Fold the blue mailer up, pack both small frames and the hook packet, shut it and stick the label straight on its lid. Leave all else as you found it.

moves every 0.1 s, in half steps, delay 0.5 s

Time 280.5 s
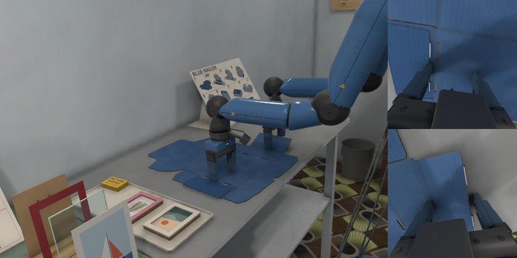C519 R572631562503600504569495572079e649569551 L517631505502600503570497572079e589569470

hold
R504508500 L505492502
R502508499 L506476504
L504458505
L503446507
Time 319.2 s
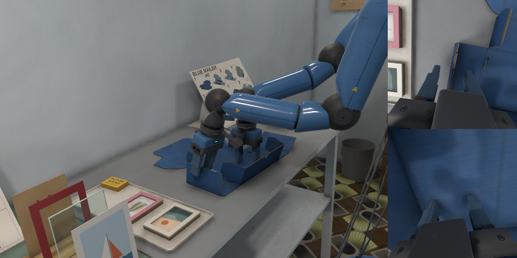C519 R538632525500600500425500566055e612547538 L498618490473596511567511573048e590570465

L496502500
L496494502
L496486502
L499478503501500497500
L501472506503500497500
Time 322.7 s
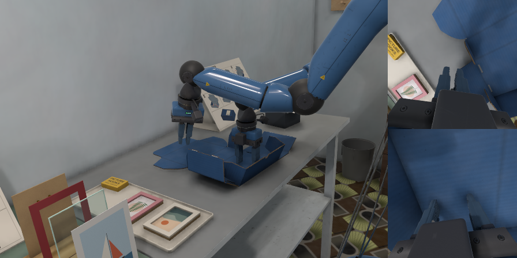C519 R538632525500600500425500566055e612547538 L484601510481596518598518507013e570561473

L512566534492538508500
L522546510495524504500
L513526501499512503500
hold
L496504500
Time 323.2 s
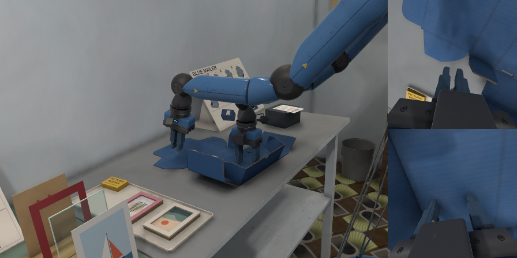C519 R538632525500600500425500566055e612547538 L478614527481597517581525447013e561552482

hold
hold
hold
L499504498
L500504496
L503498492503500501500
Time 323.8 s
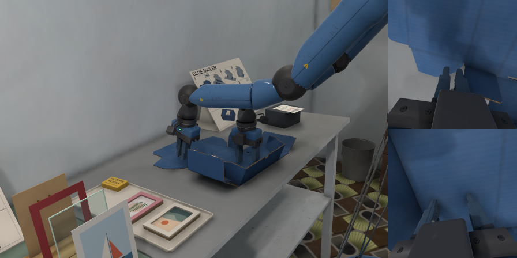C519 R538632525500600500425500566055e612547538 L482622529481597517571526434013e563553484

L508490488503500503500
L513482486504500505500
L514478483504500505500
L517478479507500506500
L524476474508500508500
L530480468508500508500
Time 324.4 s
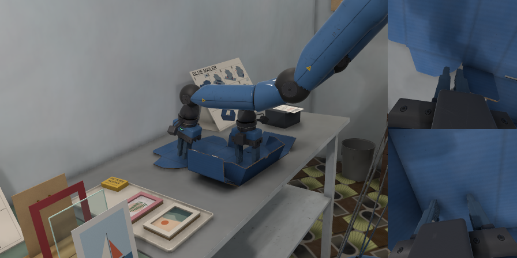C519 R538632525500600500425500566055e612547538 L483621528480596519570528435013e565555483

L532484464508500508500
L536492463508500508500
L536500463508500508500
L536510463508498508500
L533516466507500506500
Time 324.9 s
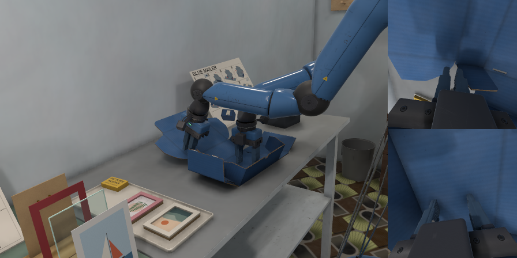C519 R538632525500600500425500566055e612547538 L489614523472593525568537437012e576563476

L528520473507500506500
L521522478504500505500
L510518487503500501500
hold
hold
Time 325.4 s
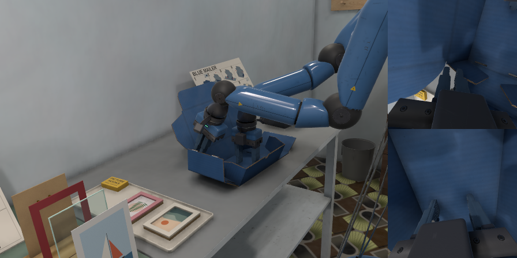C519 R538632525500600500425500566055e612547538 L499611513464587533564549441013e592570467

R504492498503500503500
R506454498505502507500
R504414498507504510500 L497508499
R512396502508504509500
R536412524
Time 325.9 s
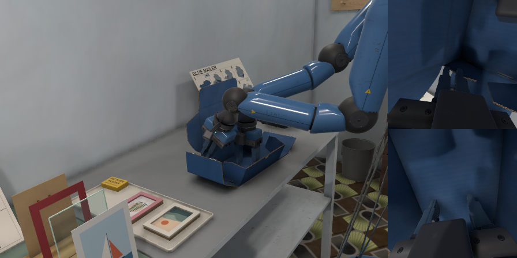C519 R538632525500600500425500566055e612547538 L503613509461585536562553443013e601572463

R561440550503502501500
R571470563499502498500
R568492562498500494500
R553516547494500492500
R530530529491500489500
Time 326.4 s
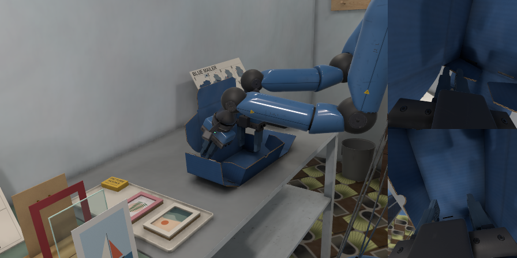C519 R541613525493600505426491567055e622556537 L503613509461585536562553442013e601572463

R510528513494500492500
R499518507
R489512509
R485516515
R481522517
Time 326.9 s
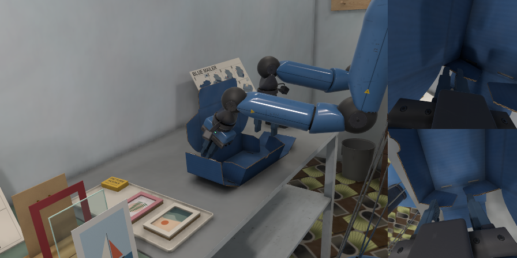C519 R558610540497600502427496568055e637565544 L503613509461585536562553442013e601572463

R483526516
R491528508
R498526501 L497506499
L497498499
L499486498
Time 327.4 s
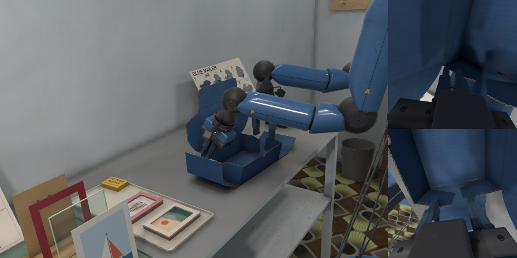C519 R556614543499600500426499568055e636564546 L503613509461585536562553442013e601572463

R504524498 L512468486
L528458473
L522470480
L506492493
hold
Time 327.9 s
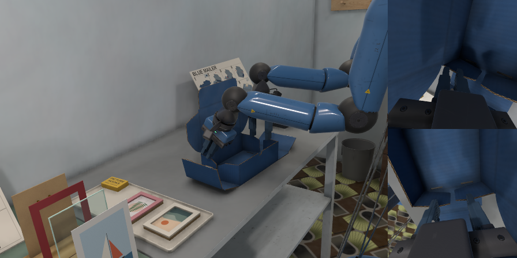C519 R553615545499600500426499568054e633563547 L503612509461585536563553442013e601572463

hold
L491496489503482488529
L485492476509462475500
L483488470512452467500
L482488469512448462500
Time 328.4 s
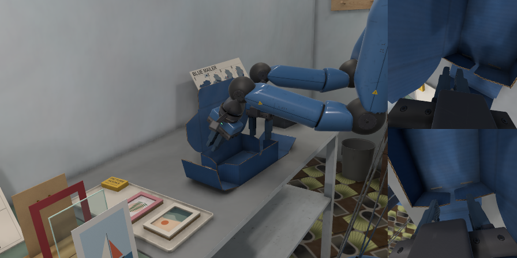C519 R553615545499600500426499568054e633563547 L508605505461585536563553442013e605573462

L481490467513446460500
L479492467513444460500
L478496470514444461500
L477500471513444464500
L474506474513442464500
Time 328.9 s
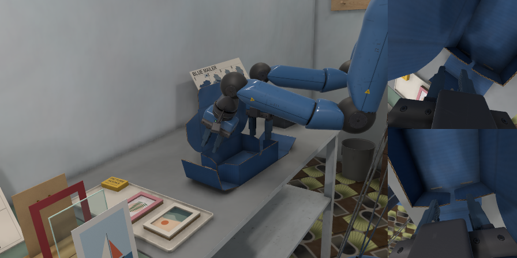C519 R553615545499600500426499568054e633563547 L505603500469590532585541467036e599572463

L473508477513442464500
L471510478513442464500
L471514478513442464500
L478530484513448468500
L488548492510458474500
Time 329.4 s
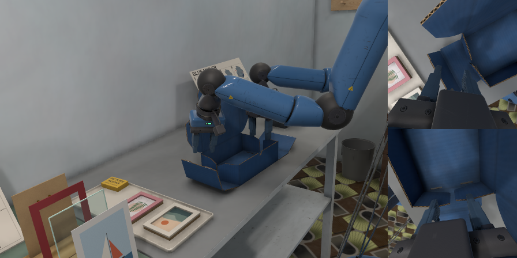C519 R553615545499600500426499568054e633563547 L500601491486594532597507522042e585568463

L499558503504476485500
L505554511
L504534509
L500512504
hold
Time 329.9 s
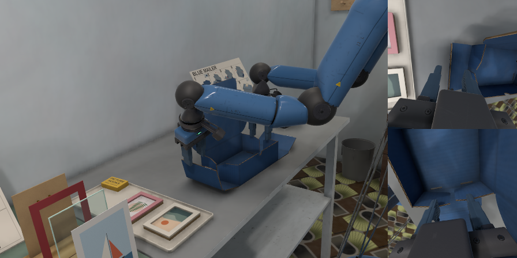C519 R553615545499600500426499568054e633563547 L494607486499592539570473566042e574564460

hold
hold
hold
hold
L498500501
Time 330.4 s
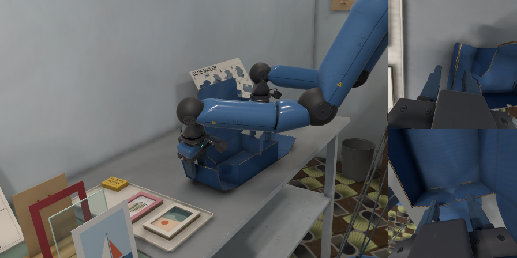C519 R553615545498600500426499568054e633563547 L495616487500592540564469570042e574564460

hold
L498502501
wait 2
L498504501500500500460
L499504503499500503460
L497502503499500503460
hold
L496500502499500498469
L499500503497500499500
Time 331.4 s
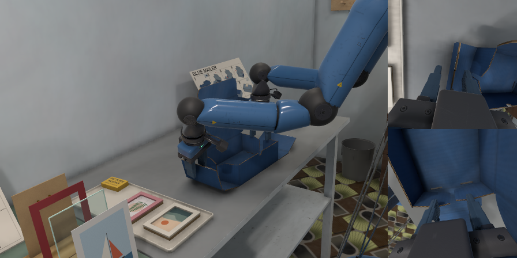C519 R553615545499600500426499568054e633563547 L495615487500592540564470570042e575564460

L501492506495500504500
L504484509491500508500
L511476515486500513500
L516472521483500516500
R504524498 L521472528481500517500
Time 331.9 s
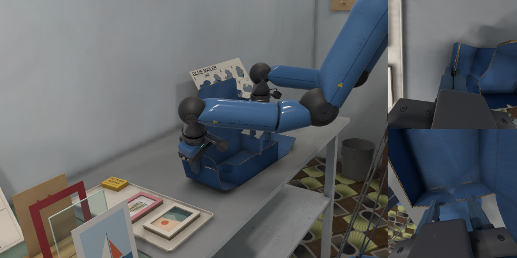C519 R553615545499600500426499568054e633563547 L495615487499592539565471570006e575564461

L526474535479500518500
L528476536479500518500
L528480536481500517500
R506524499 L528488536481502517500
L525494533483502516500
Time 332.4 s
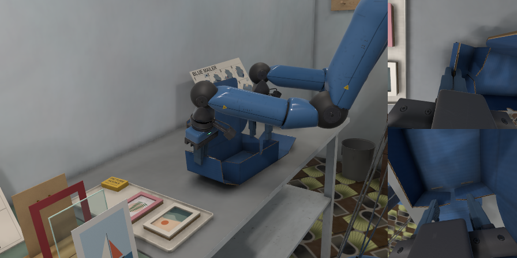C519 R553615545499600500426500567055e633563547 L498609491487596527567489573006e582567463

L513498520491500508500
hold
hold
L489504494508502494540
L480502485512502488540
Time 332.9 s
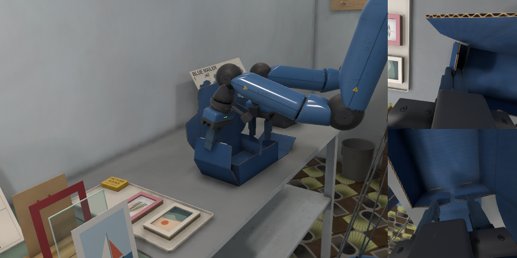C519 R553615545498600500426498568054e633563547 L507603500469595507567516573006e594571467

L472498475517500484540
L467492469521500482540
L463484466519500483533
L463482464517500484500
L456488454518500486500
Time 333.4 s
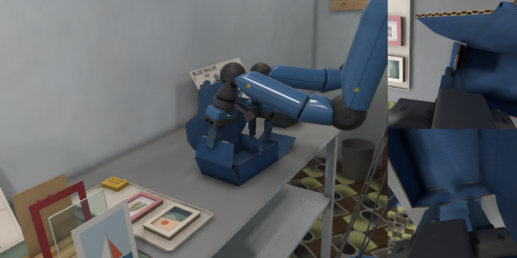C519 R553615545498600501426498568054e633563547 L507603500470595508567516573006e596571467

L448502444520498485500
L447532449533496481500
L457558460550494479500
L478572484554490479500
L496574506551488482500
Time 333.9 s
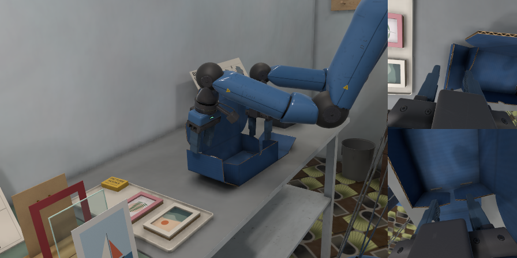C519 R553615545498600501426498568054e633563547 L498599491485596525568492573048e583568465

L505562515544490485500
L505544515533492490500
L503524512517496495500
hold
hold
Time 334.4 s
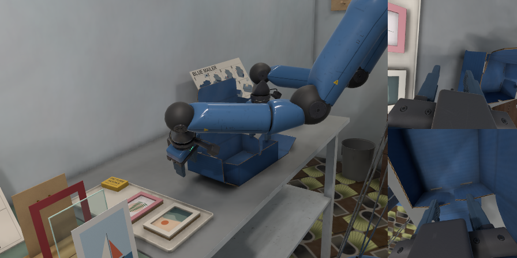C519 R553615545498600501426498568054e633563547 L488611481500580560559452565048e568561455

L498504501
hold
L499502503
L513498516501498497500
L527496532503498497500
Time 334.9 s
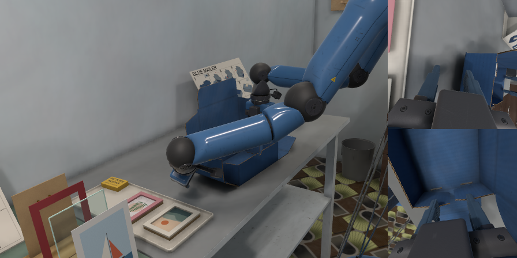C519 R553615545498600501426498568054e633563547 L489619484501566575552436556048e564558451

L539498544503500497500
L544496551
L545494553499500503500
L541488550492500508500
L537486545484500513500
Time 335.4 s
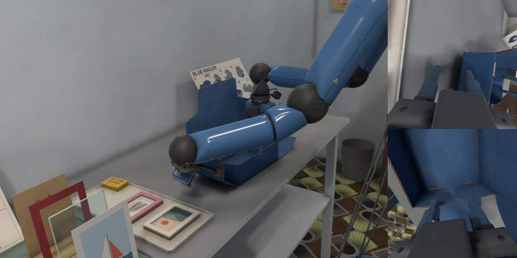C519 R553615545498600501426498568054e633563547 L492619486501566575551435556048e566559452

L533488542475500522500
L530492539467500534500
L527498536462498543500
L519506529460498543500
L513514520460500539500
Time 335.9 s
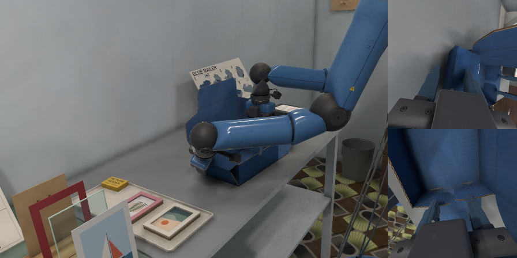C519 R553615545498600501426498568054e633563547 L503616498499569573553439559048e581567457

L506526513469502529500
L501536506479500518500
L499542503489500509500
L499544503493500505500
L501542502
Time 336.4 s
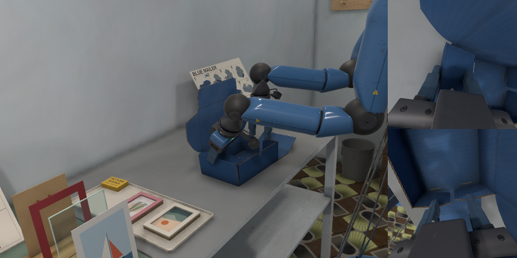C519 R553615545498600501426498568054e633563547 L511614507470584546566484573048e604573461

L502536504
L502526504
hold
hold
hold
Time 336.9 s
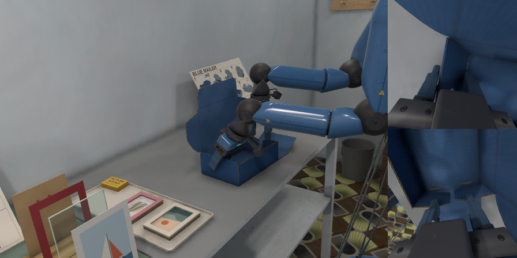C519 R553615545498600501426498568054e633563547 L512623508458584533567505574049e610573460

L497514497503500497490
L492520492503500497490
L487518490503500497460
L486518488503500497460
L488518492
L495518498
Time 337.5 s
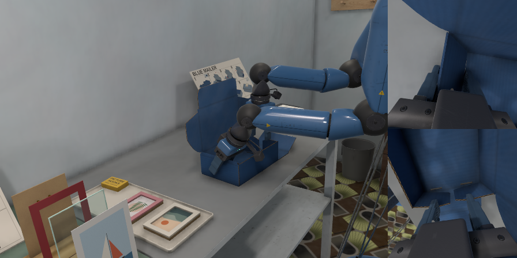C519 R553615545498600501426498568054e633563547 L512626508458585533568504574049e610573460

L495514498500500500500
L496510500
hold
L496508500
L496514500
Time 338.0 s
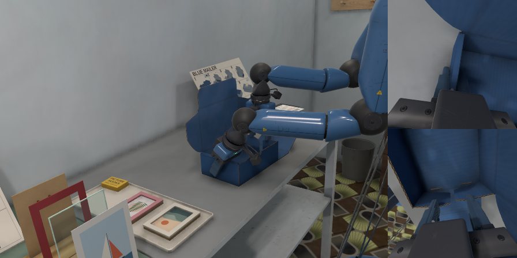C519 R553615545498600501426498568054e633563547 L509627505461585536568500573014e608573461

L496522500
hold
L496524500
hold
hold
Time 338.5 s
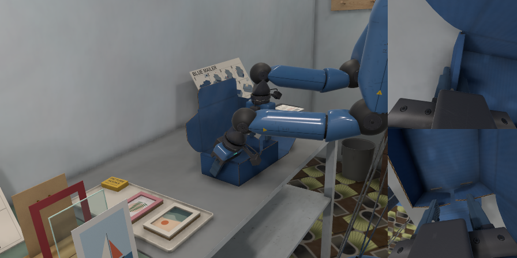C519 R553615545498600501426498568054e633563547 L509628505461585536568500573012e608573461

hold
hold
R504524498498500496497 L496526500500500500507
L496530500
L496534500
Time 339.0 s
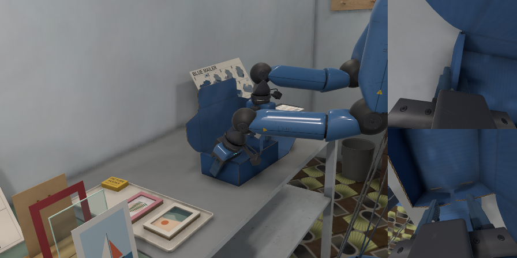C519 R553615545498600500426498568054e633563547 L509628505461585536568500573012e607573461

L496538500502500499507
R504524498500500496497 L496544500
R504516498500502496497 L496546500
R505488502501508497500 L496546500502500499507
R507458510500516500500 L496546500
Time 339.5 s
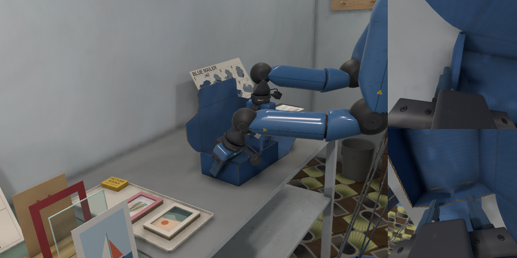C519 R553615545497600500426498568053e633563547 L509628505461585536568501573013e607573461

R509460527502536506500 L496546500
R518486542503558507500 L496542500
R523504549502566510500 L496532502
R523506549503566512500 L496522502
R526506550505566511500 L496520502
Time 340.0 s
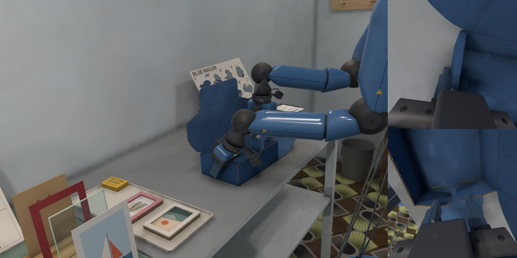C519 R555614545499600500428499570048e634563547 L509629505462586535568500574014e607573461

R528506551504566509500
R534510553502566510500
R539514560501566508500
R543522564500566504500
R546528567500566504500
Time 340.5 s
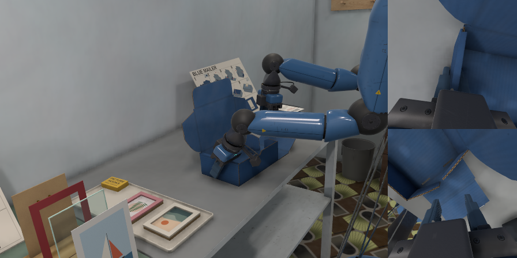C519 R562609556490599505472493596048e645568549 L509629505462586535568500574013e607573461

R542536562502562504500
R535544550504552498500
R516552526507530495500
R499552503508510494500
R492534497507502495500
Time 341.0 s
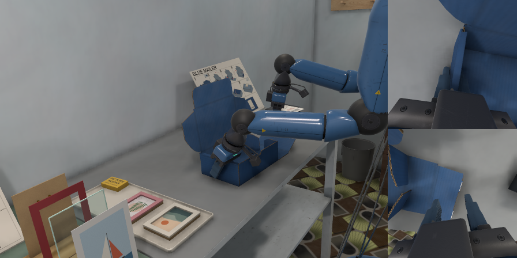C519 R573612572488598514535491593048e656571551 L509629505463586534568500574013e607573461

hold
hold
hold
hold
hold
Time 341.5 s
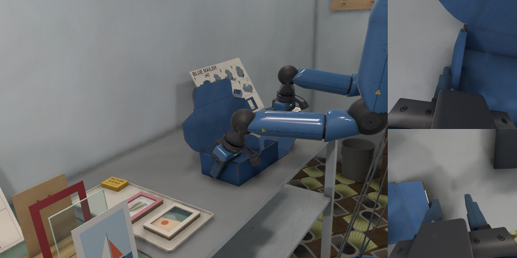C519 R581624582495598521567487573048e661572551 L509629505463586534568500574013e607573461

R495502498
R492504497
hold
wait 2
R479494487484500513500
R464486472468500527500
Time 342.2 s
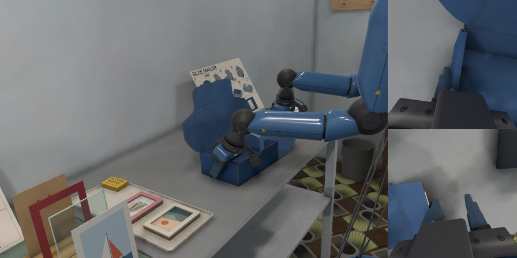C519 R580625582496597522567486573048e660572551 L509629505463586534568500574013e607573461

R461488465464500533500
R459498461462500534500
R458504459460500535500
R462504462462500534500
R474518476476500521500
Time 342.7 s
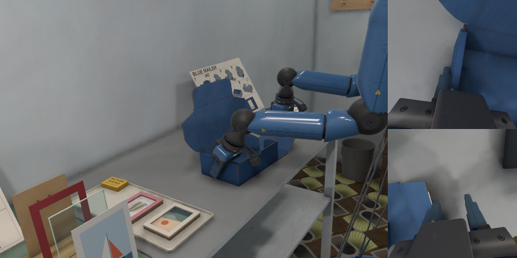C519 R578624580489598514568497573047e660572551 L509629505462586534567500574013e607573461

R487536490495500504500
R494538496519498483500
R496530500537498464500
R496522500543500459500
R495518498540502465500
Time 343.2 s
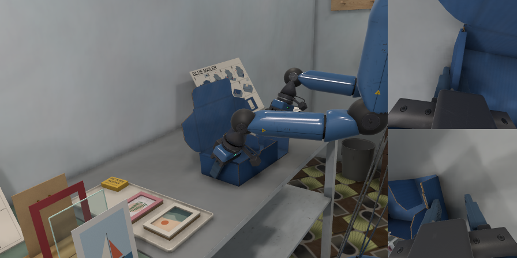C519 R568623570459589482562542566048e666573551 L509629505462586534567500574013e607573461

R491510495525502483500
R488502492513500499500
R490494491499500513500
R489488490487502525500
R483482486478502536500
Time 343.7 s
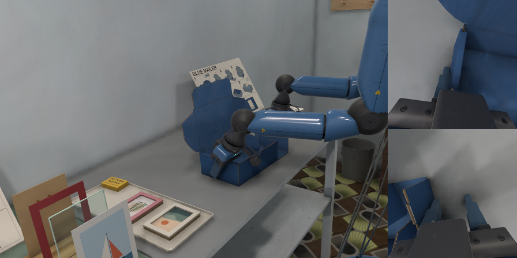C519 R568631570480598504568511573047e659572552 L509629505462586534567500574013e607573461

R476476480473502544500
R474474474474506546500 L500520504
R469472468478508544500
R464474461485508537500
R461482460491508530500
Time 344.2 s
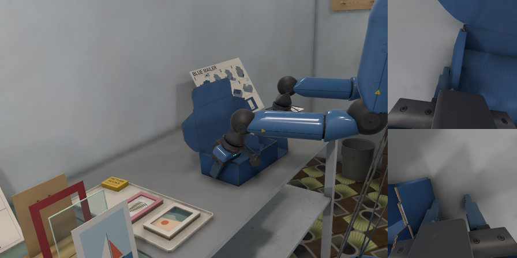C519 R567630568472596506568515572046e660572550 L509629505463586534568500574014e607573461

R464490461494506522500
R466490467496504515500
R475492478497502508500
R486498488497500503500
R491500495
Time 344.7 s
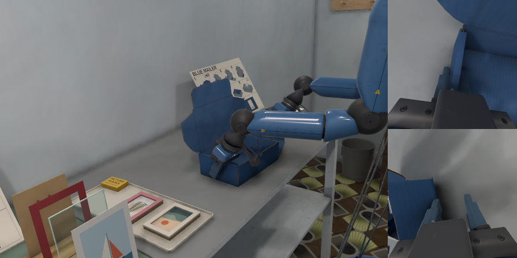C519 R561621562437577494558553561047e675573548 L509629504462586534567500574014e606573461

hold
hold
hold
R507500517499500503500 L499520503
R521500534497498503500 L496520502
